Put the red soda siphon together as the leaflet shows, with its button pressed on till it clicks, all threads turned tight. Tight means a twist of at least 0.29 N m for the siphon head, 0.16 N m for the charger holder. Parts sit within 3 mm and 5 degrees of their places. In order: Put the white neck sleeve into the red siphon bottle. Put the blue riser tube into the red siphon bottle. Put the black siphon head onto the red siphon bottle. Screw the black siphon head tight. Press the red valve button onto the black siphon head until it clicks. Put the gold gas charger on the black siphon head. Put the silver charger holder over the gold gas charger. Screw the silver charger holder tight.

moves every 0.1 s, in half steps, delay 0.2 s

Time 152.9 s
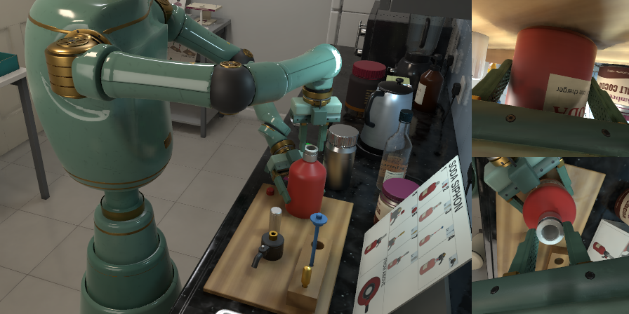C530 R551639500502600500600498510034e500579447 L553670498537547420591500542092e507618604

hold
R500500500500500500512 L498496501498500501500
hold
R498500501
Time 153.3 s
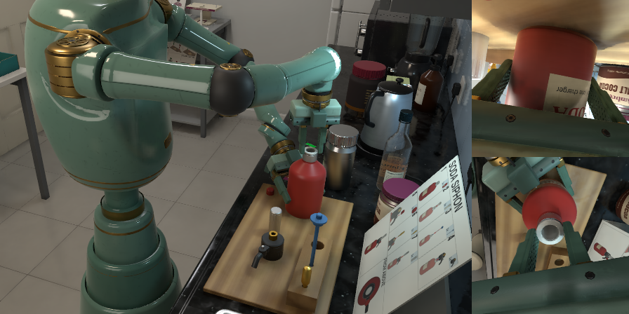C530 R551639500502600500600498510045e499579447 L553670498537547420591500542092e507619604

hold
R498492501
R498480501
R497464490500500500488e495484489
R496448470e491478475
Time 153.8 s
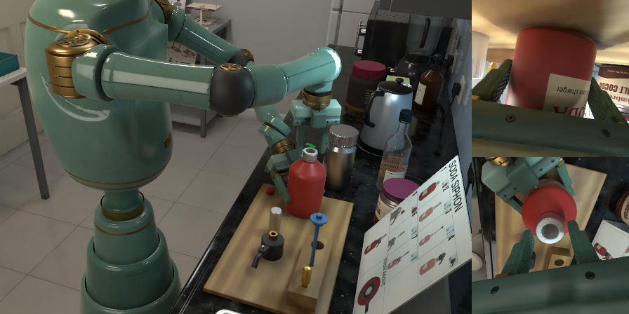C530 R551639500502600500600498510046e499578447 L553670498537547420591500542092e507619604

R493448440
R490464414
R489484395
R489500389
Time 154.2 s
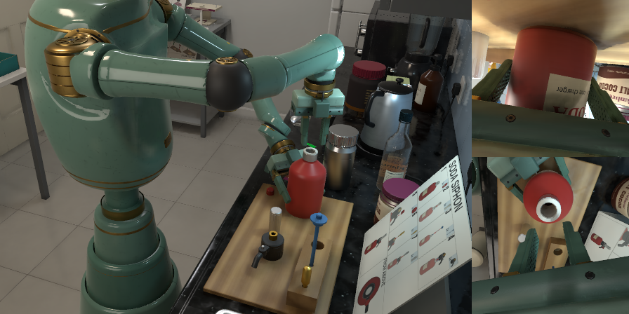C530 R550629491502600500599498510034e496573438 L553670498537547420591500542092e507618604

R490508391501500502500
R490512391
R490512391
R490512389499502502500
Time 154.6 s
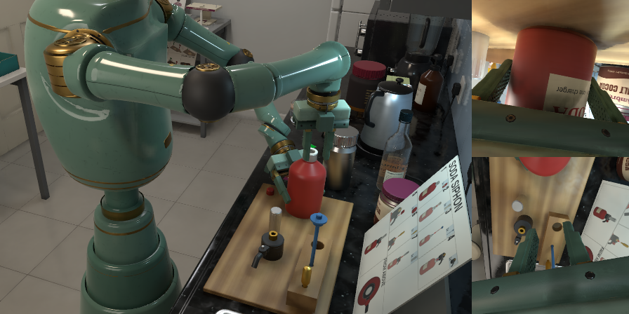C530 R548630468501600500600499510034e488573423 L553670498537547420591500542092e507619604

R491510395
R492508407
R493506425500500500500
R493504448
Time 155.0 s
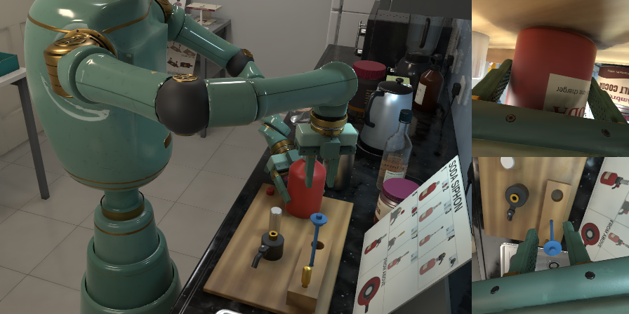C530 R547632446500600500600500509034e480574414 L553670498537547420591500542092e507619604

R495502472
R497500490
hold
hold
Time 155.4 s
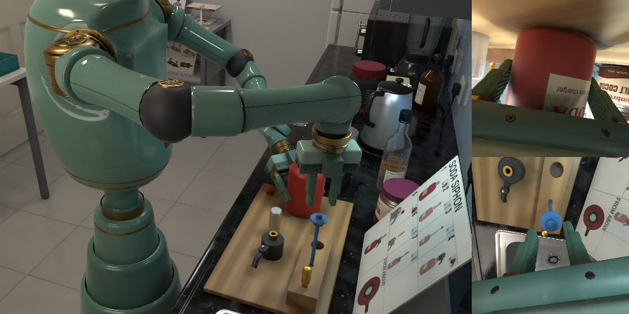C530 R546633436500600501600500509034e477574411 L553670498537547420591500542092e507619604

hold
R498508501
R498518501
R500528500
R500534500
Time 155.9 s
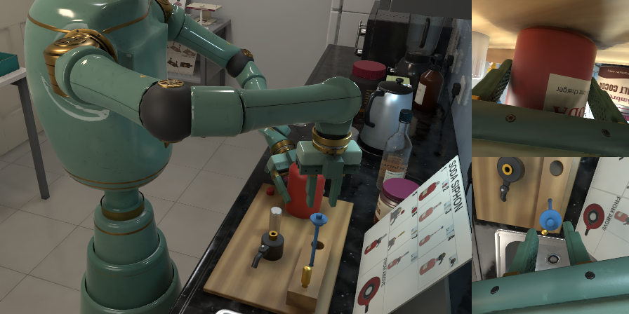C530 R546635436500600500600500509034e478575412 L553670498537547420591500542092e507619604

R498530501
R498520501
R498508501
hold
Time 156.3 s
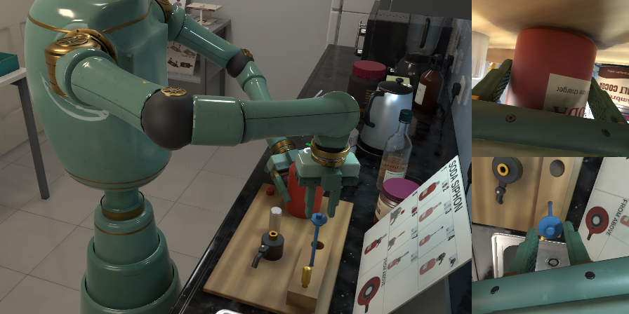C530 R546641436500600500600500509034e478578412 L553670498537547420591500542092e507619604

hold
R498498501500500500466
hold
hold
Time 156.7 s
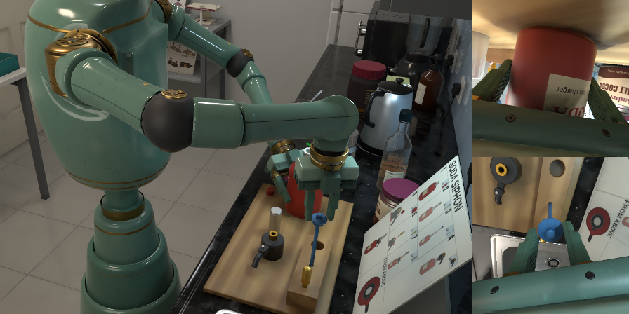C530 R546642436500600500600500509030e478578412 L553670498537547420591500542092e507619604

hold
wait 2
R498488501
R498470501
R498440501
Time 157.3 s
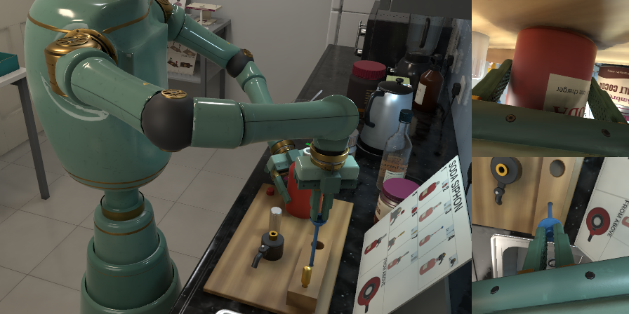C530 R546641436500600500600500509011e478578412 L553671498537547420591500542092e507619604

R497418505
R487404520
R475404538
R465410555
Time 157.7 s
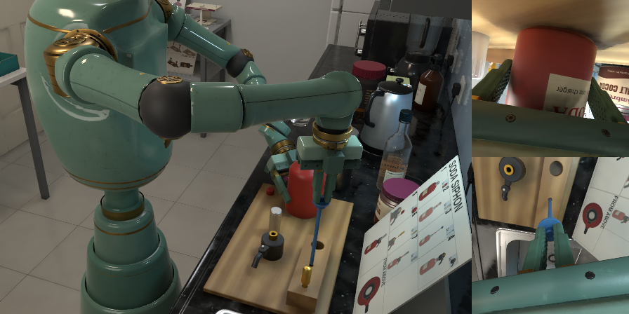C530 R545626437500600500600500509011e477570412 L553670498537547420591500542092e507619604

R458420567
R458424575e503466512
R463428580e511470520
R478436590501498502500
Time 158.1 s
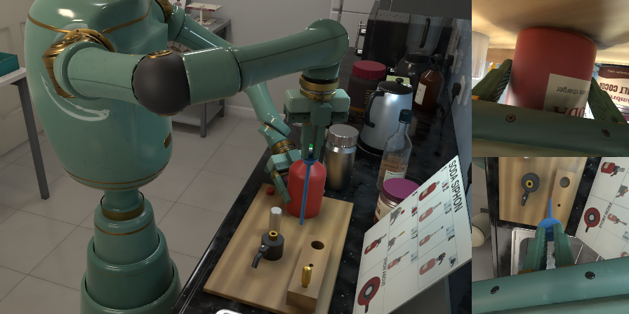C530 R538609450501600500600499509011e476561412 L553670498537547420591500542092e507619604

R495446599
R516460601
R531472602
R541482603
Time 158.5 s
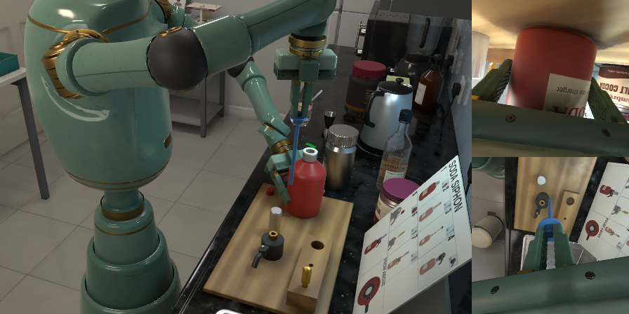C530 R536597469500600500600500510011e483555422 L553670498537547420591500542092e507619604

R547488599
R547492593
R543492586
R531494562
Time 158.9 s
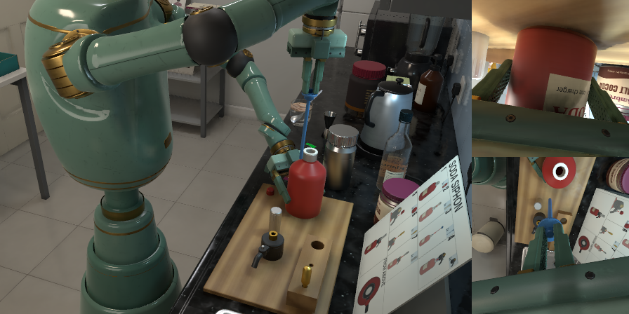C530 R546594490499600500600501510011e493552443 L553670498537547420591500542092e507619604

R518496539
R508498516
hold
hold
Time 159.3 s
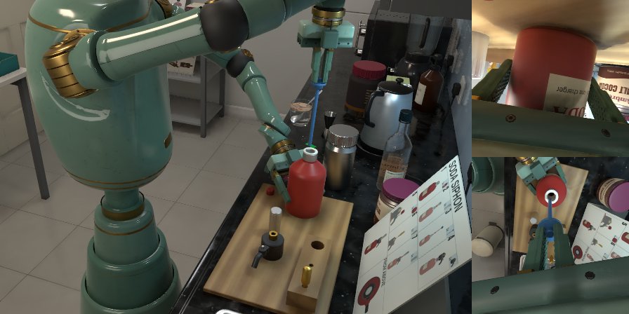C530 R550593500500600500600500510011e496551454 L553670498537547420591500542092e507619604

hold
R500510500
R502524499
R502544499
R500558500
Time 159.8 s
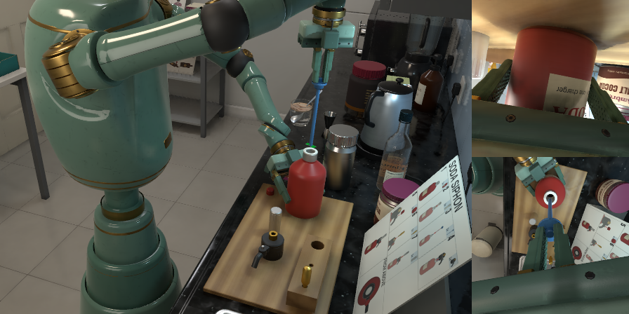C530 R551595500500600500600500510011e496553453 L553670498537547420591500542092e507619604

R498572501e510550483
R498580499e509556481
R498586499e509556485
R496584499e507554488
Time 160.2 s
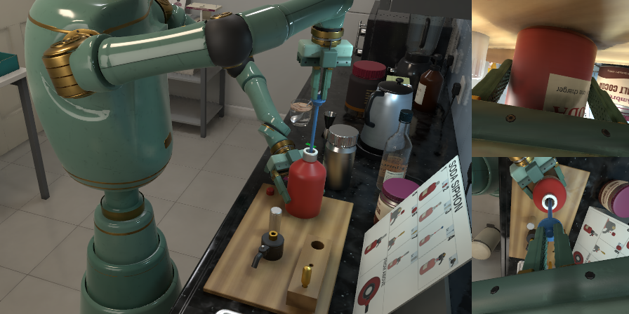C530 R551608500500600500600500510011e498562450 L553671498537547420591500542092e507619604

R496582499
R498570499
R498552501
R498536501
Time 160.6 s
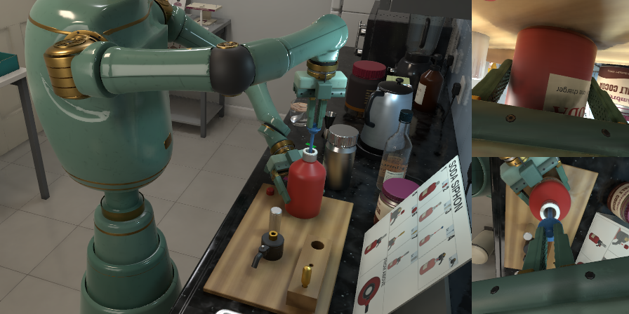C530 R551626500500600500600500510011e499573448 L553670498537547420591500542092e507619605

R498528501
R498526501
R498524501
R498518501
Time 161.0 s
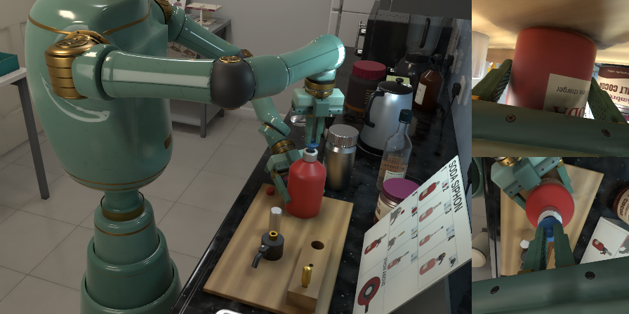C530 R551634500500600500600500510011e500577448 L553670498537547420591500542092e507619604

R498508501
hold
hold
R498500501500502500515
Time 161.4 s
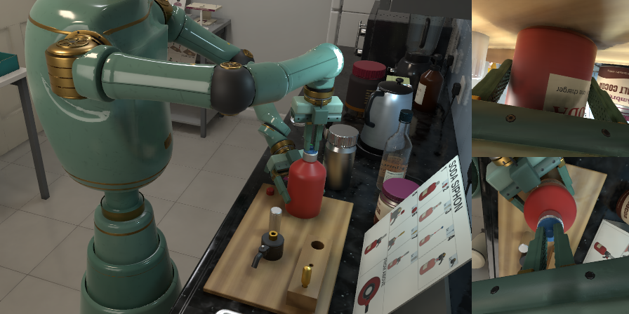C530 R551638500500600500600500510011e500578448 L553670498537547420591500542092e507619604

hold
R498498501
hold
R498496501
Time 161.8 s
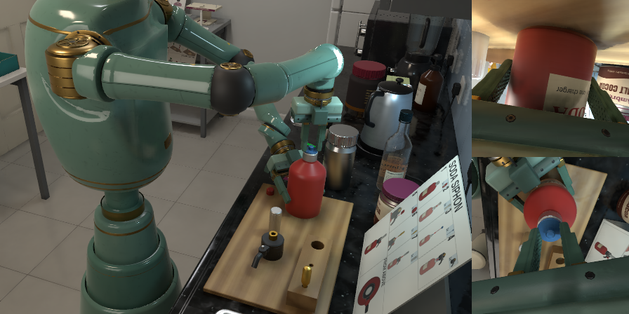C530 R551638500500600500600500509026e500578448 L553670498537547420591500542092e507619604

R498488501
R497476497500500500540
R490462484500500500540
R479458468500500500522
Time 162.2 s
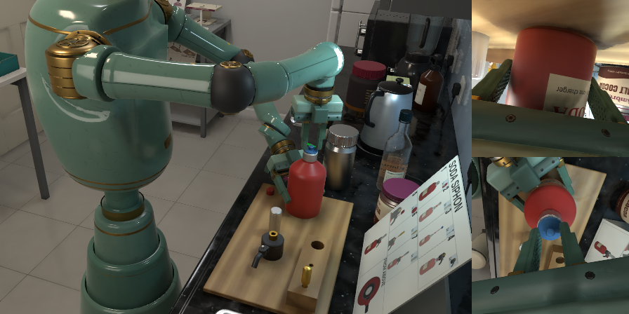C530 R550634499500600500600500509061e500577448 L553670498537547420591500542092e507619604

R467488447
R458526428
R454554421 L500498500
R456564420
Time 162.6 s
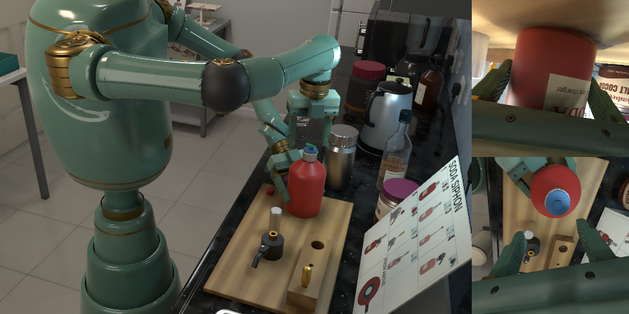C530 R545633489500600500600500509068e495575436 L553670498537547420591500542092e507619604

R457566424
R456566427e453540438
R456564427e452540444
R458564426
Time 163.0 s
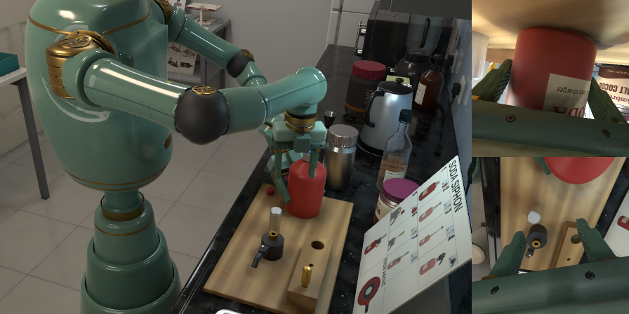C530 R536647473500600500600500509068e486583421 L553671498537547420591500542092e507619604

R461560432
R466550443
R475536459
R483520475
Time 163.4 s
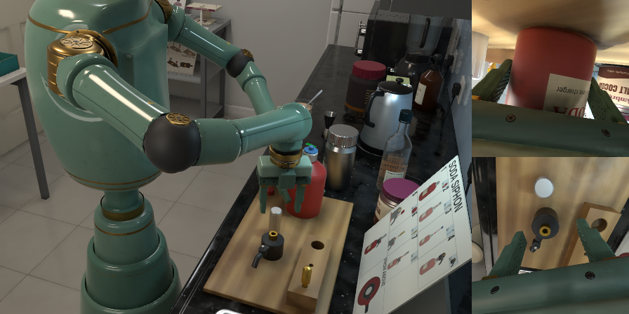C530 R528659459500600500600500509068e476589411 L553671498537547420591500542092e507619604

R493510489498500501500
R498502499
hold
hold
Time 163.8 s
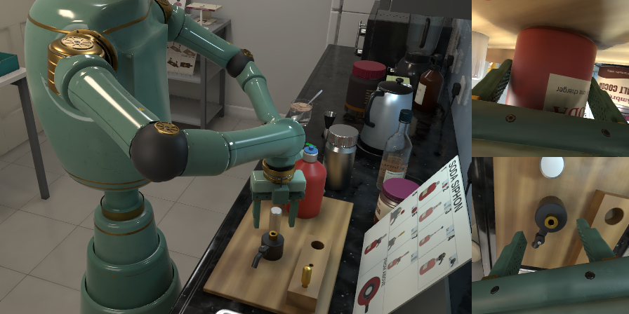C530 R526662456500600500600500509068e473590409 L553671498537547420591500542092e507619604

R498508501
R500520500
R500538500
R501552502
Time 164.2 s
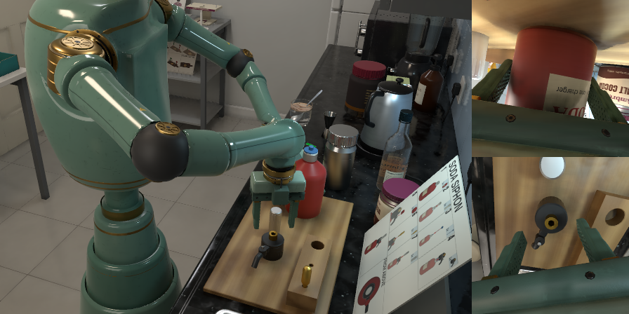C530 R526664456500600500600500509068e474591409 L553671498537547420591500542092e507619604

R498554501
R500546500
R498532501
R498520501
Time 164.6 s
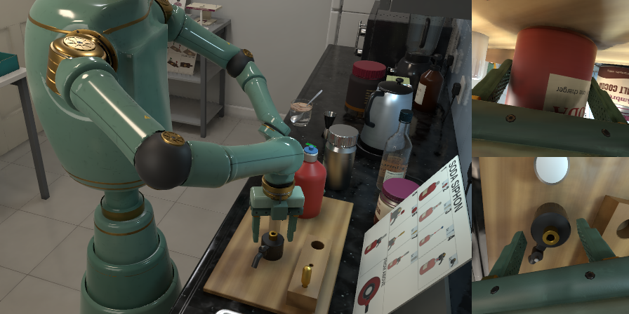C530 R526675456499600500600501509068e474597411 L553671498537547420591500542092e507619604

R498510501
hold
hold
R500498500500500500460
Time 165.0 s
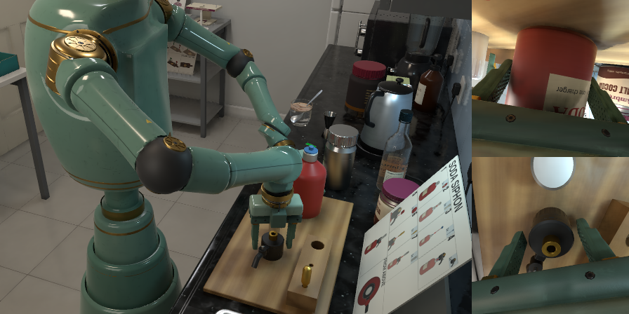C530 R526678456500600500600500509068e474598412 L553671498537547420591500542092e507619604

R500498500500500500460
R500498500500500500460
R498498501499500498490
R498498501499500498490
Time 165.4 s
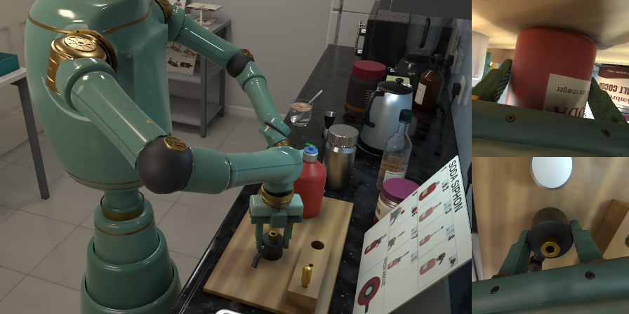C530 R526678456499600500600501509051e474598412 L553671498537547420591500542092e507619604

R498498501500500500490
hold
hold
hold
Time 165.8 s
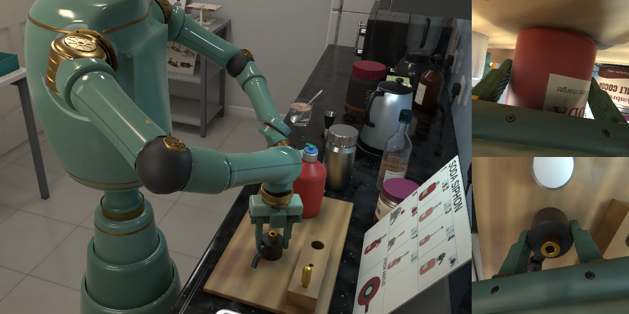C530 R526678456500600500600500509051e474598412 L553671498537547420591500542092e507619604

hold
R498486501
R498472501
R501448504500504500500
R503426510500508500500
R510408522500516500500
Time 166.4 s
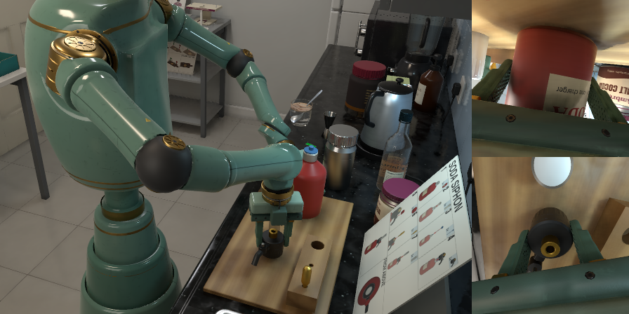C530 R526674456500600500600500509051e474596411 L553671498537547420591500542092e507619604

R517404535501524502500
R525402547501534502500
R527408555500540500500
R530412558500544500500
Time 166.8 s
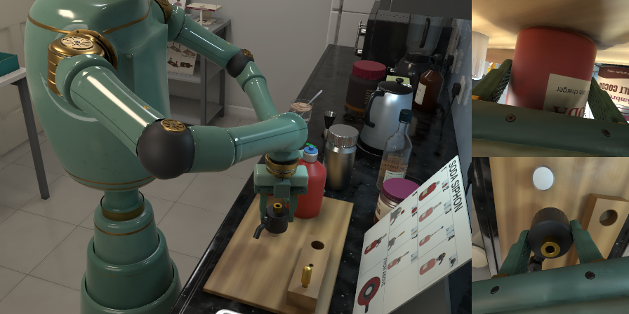C530 R529656461500600500600500495051e478587413 L553671498537547420591500542092e507619604

R530412558500546500500
R533414564500548500500
R535424569500546500500
R542440580500546500500
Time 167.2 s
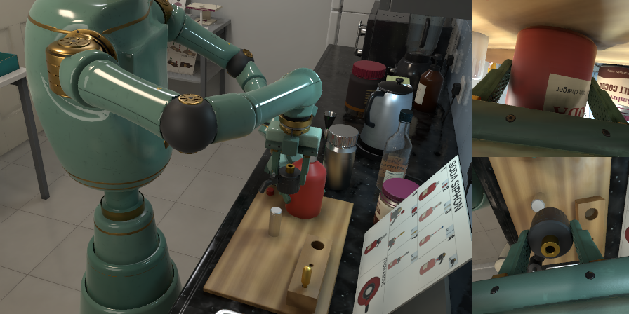C530 R536637473500600500593500463051e487579422 L553671498537547420591500542092e507619604

R545458585499544498500
R544480581499536498500
R540494574501528498500
R529504554501520498500
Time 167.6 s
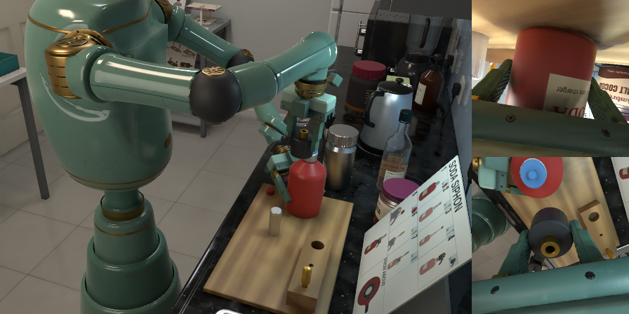C530 R545626490499600499576500435051e497575439 L553671498537547420591500542092e507619604

R516506531499512498500
R507504513
R501500504
hold
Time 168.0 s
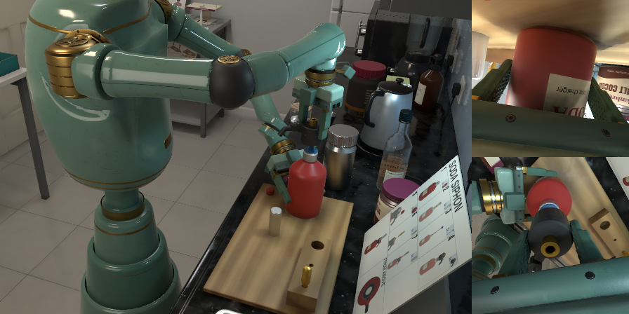C530 R550627500500600499567500425051e500575448 L553671498537547420591500542092e507619604

hold
R500508500e500516500
R500518500e500522500
R498526501e500520500
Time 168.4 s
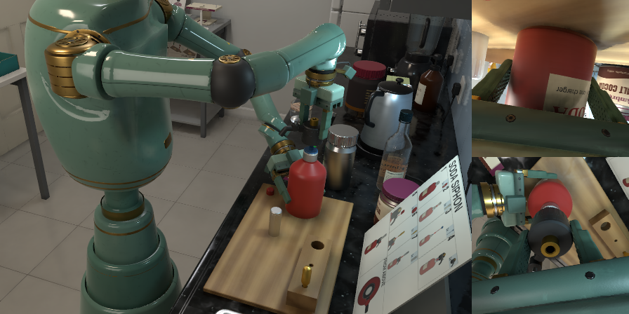C530 R551627500500600500567500426051e500576448 L553671498537547420591500542092e507619604

R498526501
R498524501
R498520501
R498516501
